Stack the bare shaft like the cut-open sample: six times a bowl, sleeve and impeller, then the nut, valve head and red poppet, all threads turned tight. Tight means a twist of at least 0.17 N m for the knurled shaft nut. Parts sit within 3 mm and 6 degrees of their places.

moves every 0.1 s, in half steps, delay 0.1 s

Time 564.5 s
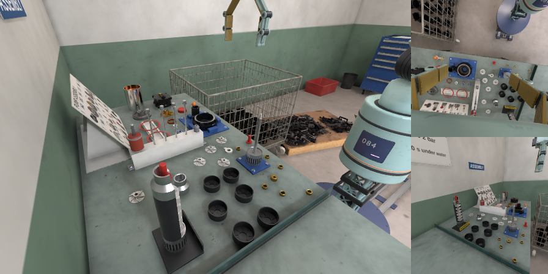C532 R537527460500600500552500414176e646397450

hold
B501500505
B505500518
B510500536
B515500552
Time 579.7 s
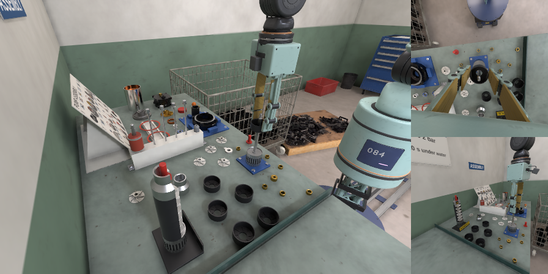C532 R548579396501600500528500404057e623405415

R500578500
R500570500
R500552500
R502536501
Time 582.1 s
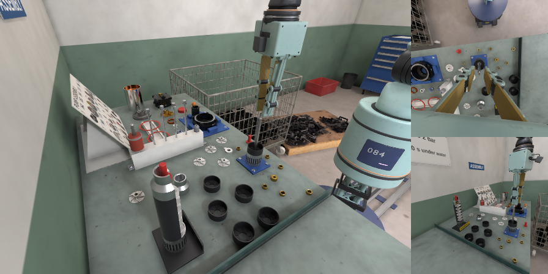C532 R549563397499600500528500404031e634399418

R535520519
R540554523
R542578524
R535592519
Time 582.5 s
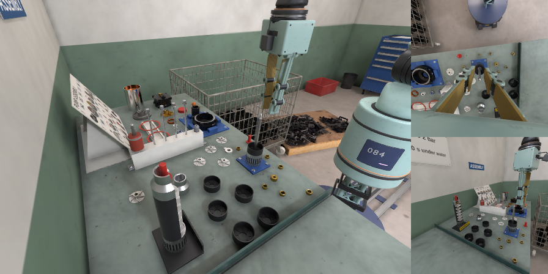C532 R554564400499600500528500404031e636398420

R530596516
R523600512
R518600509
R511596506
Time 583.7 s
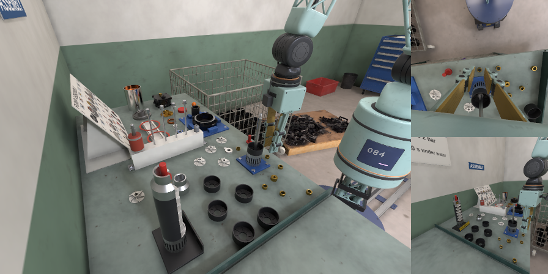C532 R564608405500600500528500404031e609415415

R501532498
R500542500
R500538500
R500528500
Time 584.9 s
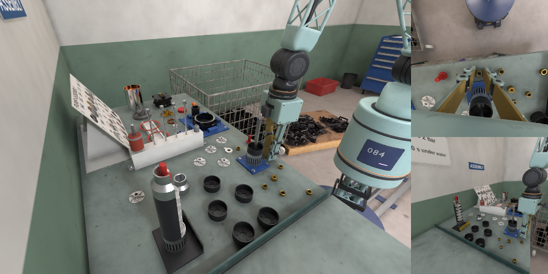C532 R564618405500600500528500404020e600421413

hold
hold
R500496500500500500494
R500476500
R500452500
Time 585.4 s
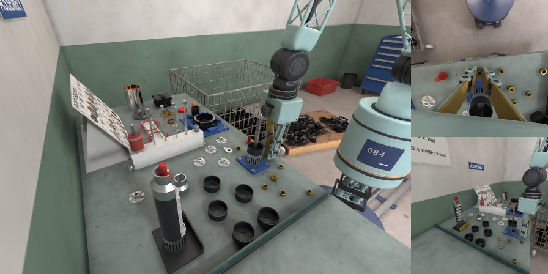C532 R564618405500600500528500404017e601421413

R498424499
R496406498
R495394497
R489392494
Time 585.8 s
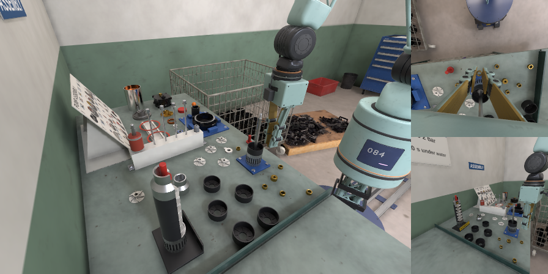C532 R564600404499600500528500404017e613411415

R484392492
R481392490
R473396486
R465400481
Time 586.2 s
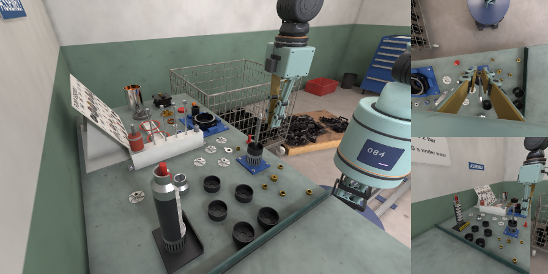C532 R561580403499600500528500404017e630401419

R454416476
R450436474
R456472477
R465500484
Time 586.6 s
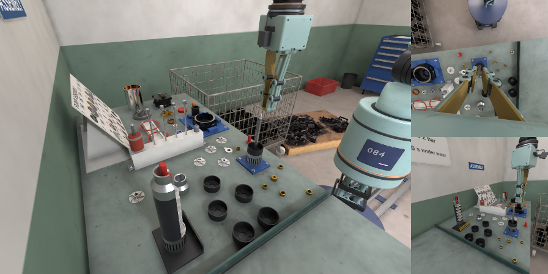C532 R551561398500600500528500404017e637397419

R480510492
hold
hold
hold
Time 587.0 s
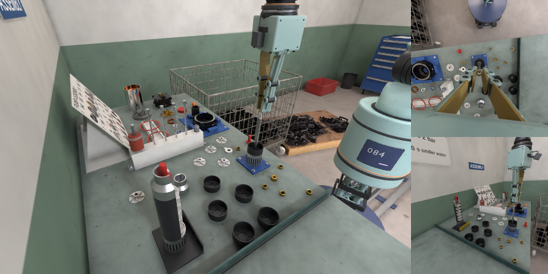C532 R548562396500600500528500404017e633399418

R500510500
R500518500
R498524499
R500522500
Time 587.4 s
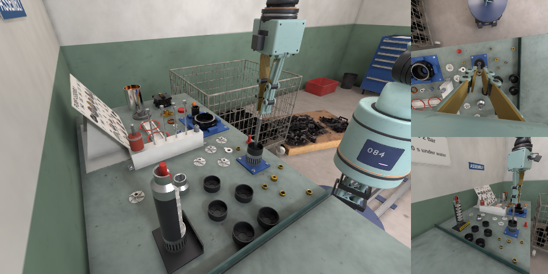C532 R548564396500600500528500404017e633400418

R500522500
R500522500
R500524500
R500528500
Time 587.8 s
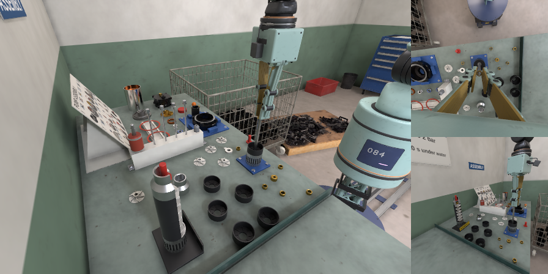C532 R548568396500600500528500404017e629401417

R500538500
R500550500
R500566500
R500578500
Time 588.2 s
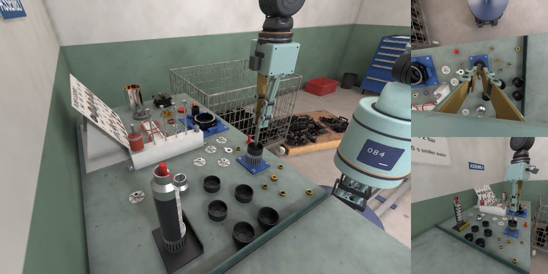C532 R548577396500600500528500404017e624404416

R500580500
R500572500
R500554500
R502538501
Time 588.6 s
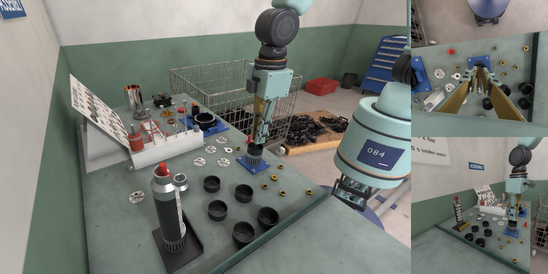C532 R547595396501600500528500404017e613412413

R503518499
hold
hold
hold
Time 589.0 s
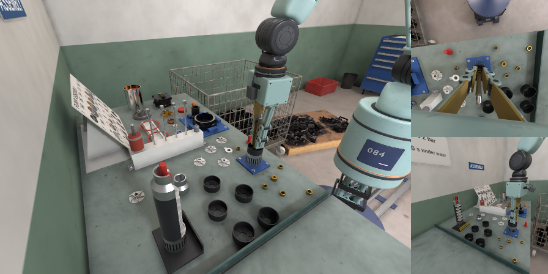C532 R548598396500600500528500404017e610414412

R500500500500500500510
R499500502500500500506
hold
hold
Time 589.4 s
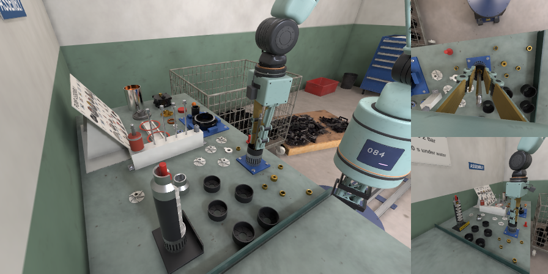C532 R548598396500600500528500404027e610414412

hold
hold
R500496500
R501478498
R500454500500498500508
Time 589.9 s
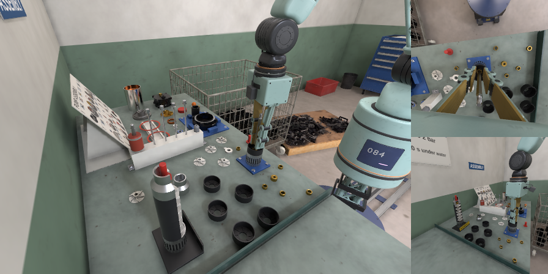C532 R548598396500600500528500404023e610414412

R500428500500496500500
R500412500500494500500
R500400500501492498500
R500398500501492498500
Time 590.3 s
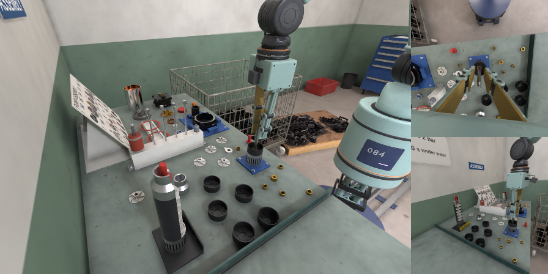C532 R548587396499600500529500404030e620407414

R498410499501494498500
R498426499501494498500
R477450501499494497500
R453474500499494497500
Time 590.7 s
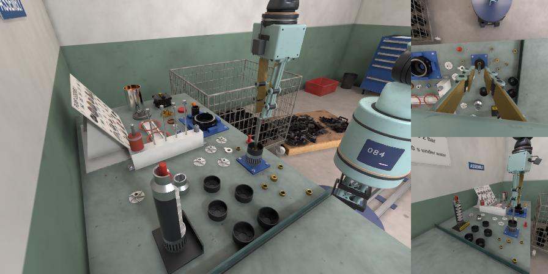C532 R548566396499600500534500406031e632400417

R428506500501494498500
R414530500500492500500
R418556502500492500500
R427576502500492500500
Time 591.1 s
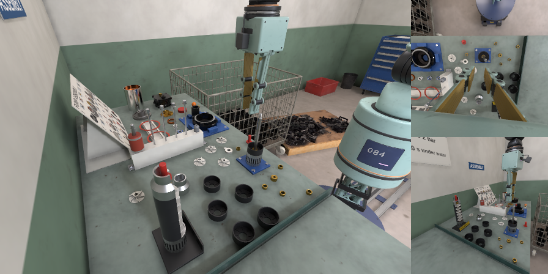C532 R534563396500600500540500408031e623405417

R444590500501492503500
R458598503500492504500
R470602500499492506500
R478604500500492504500
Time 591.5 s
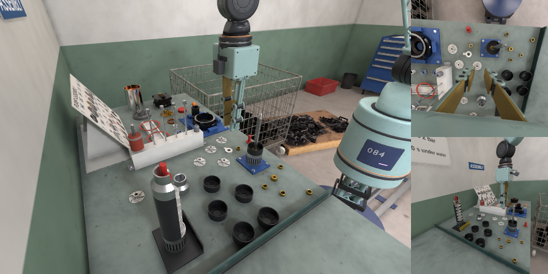C532 R522578397502600500544499410031e605417415

R487600500500492504500
R493592501500492504500
R497570501
R497548501
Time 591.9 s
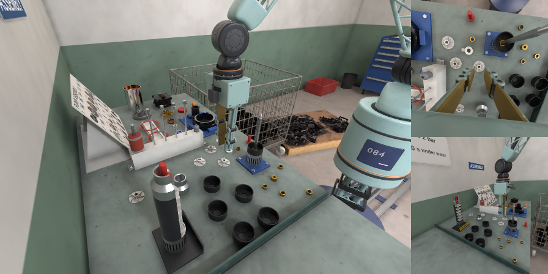C532 R518602397501600500550500414031e593428412

R502524501
R502508501
hold
hold
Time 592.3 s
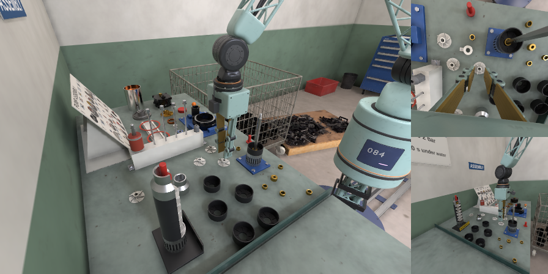C532 R518608397500600500551500414031e590431412

R500516500500498500500
R500532500
R500542500
R500536500
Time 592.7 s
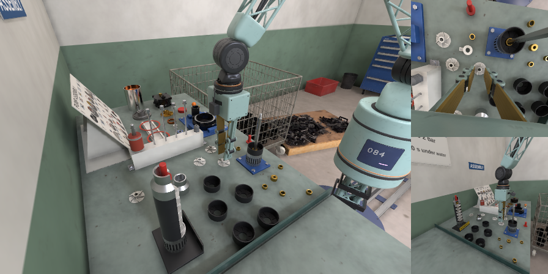C532 R518611397500600500552500414031e588433411

R500524500
R500514500
hold
hold
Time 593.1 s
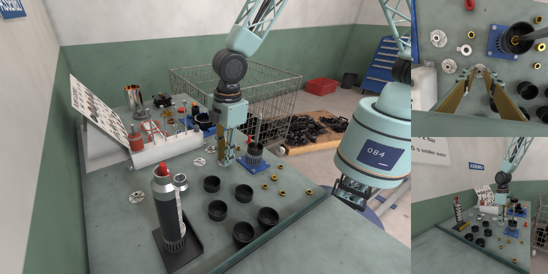C532 R518617397500600500552500414031e585437411

R500500500500500500478
hold
hold
hold
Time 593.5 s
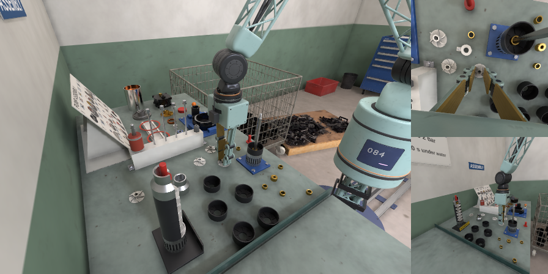C532 R518617397500600500552500414021e585437411

hold
hold
R500498500
R500480500
R500460500
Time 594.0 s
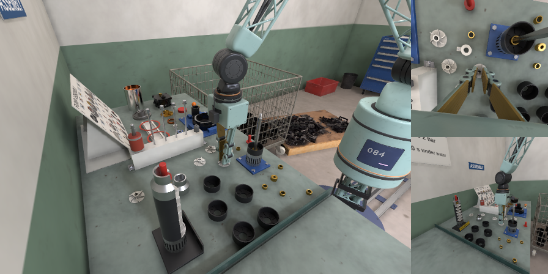C532 R518617397500600500552500414015e585436411

R502434501500498500500
R502418501
R509406500501496498500
R512404499
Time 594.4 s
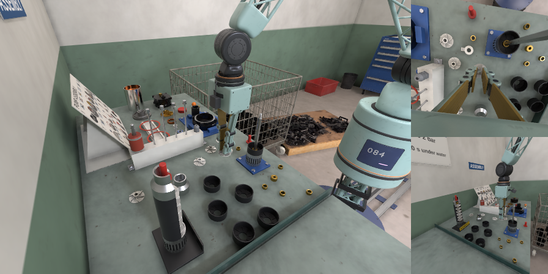C532 R518605397499600500552500415015e592429412

R516404499499496497500
R521406499499496497500
R528408499
R535410498501496498500
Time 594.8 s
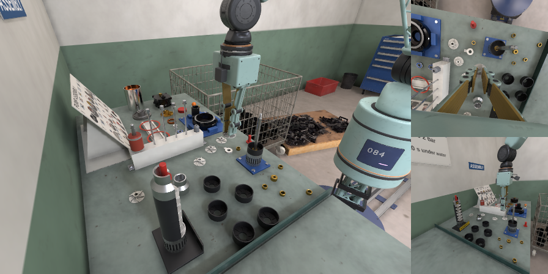C532 R522582397499600500555500417015e605417415

R543412500
R550418499501496498500
R560430498500496496500
R567444497500496496500
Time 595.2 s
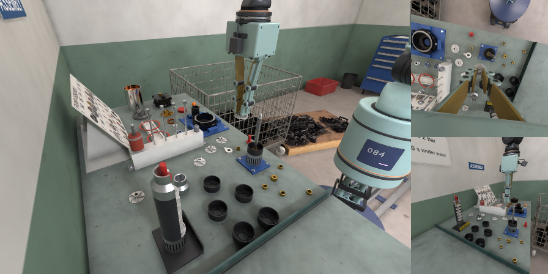C532 R530565397498600500557501418015e621406417

R565468496
R558492497500498496500
R537516499
R521526499
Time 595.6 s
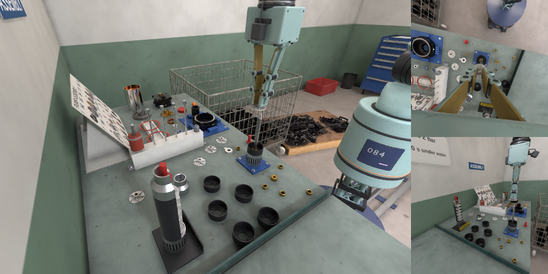C532 R545558396499600500559501419015e634399418

R507520499
hold
hold
hold
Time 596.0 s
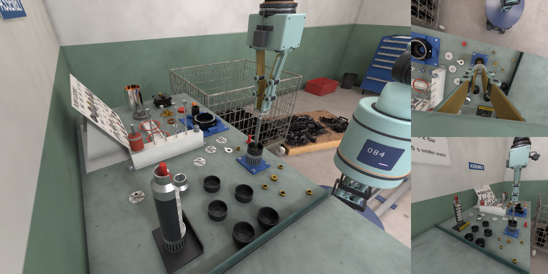C532 R546561396500600500559500419015e633399418

R500510500
R502520501
R500526500
R500522500
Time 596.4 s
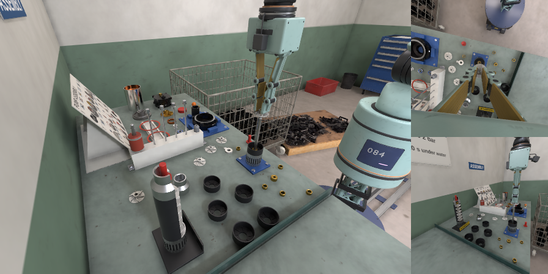C532 R546564396501600500559500419015e632400418

R500522500
R500524500
R500524500
R500522500
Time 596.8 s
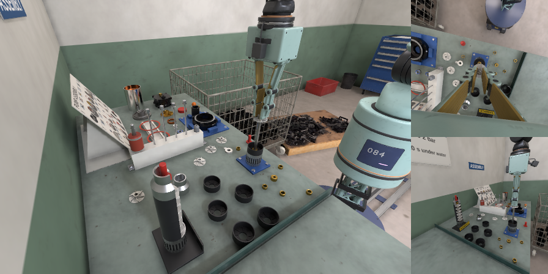C532 R546569396501600500559500419015e629402417

R500514500
hold
hold
hold
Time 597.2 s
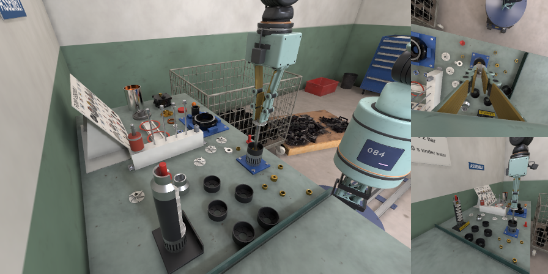C532 R546571396500600500559500419015e627403416

R500514500
R500530500
R500548500
R500556500
